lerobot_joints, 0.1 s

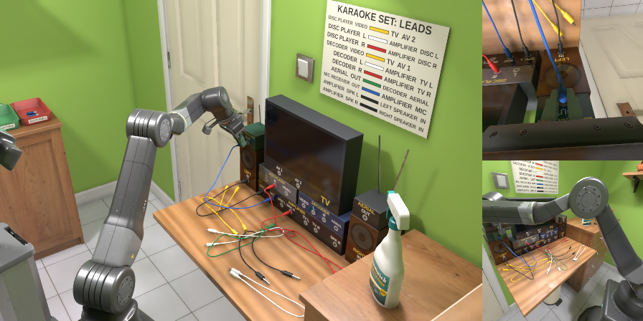R joints -23 52 41 -18 66 41, 800 173 1005, 45 -12 -89, 25 97 0, 12. Torso joints 365. Base. Camera -393 -850 1822, 66 57 -49, 65 -76 -1
{"j1.pos": -22.5, "j2.pos": 51.9, "j3.pos": 40.6, "j4.pos": -17.7, "j5.pos": 65.9, "j6.pos": 41.2, "grip.pos": 11, "t1.pos": 364.8, "forward.pos": 0.0, "left.pos": 0.0, "turn_left.pos": 0.0}

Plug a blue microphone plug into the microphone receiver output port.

{"j1.pos": -21.9, "j2.pos": 53.5, "j3.pos": 37.7, "j4.pos": -17.6, "j5.pos": 66.6, "j6.pos": 40.4, "grip.pos": 0, "t1.pos": 364.8, "forward.pos": 0.0, "left.pos": 0.0, "turn_left.pos": 0.0}
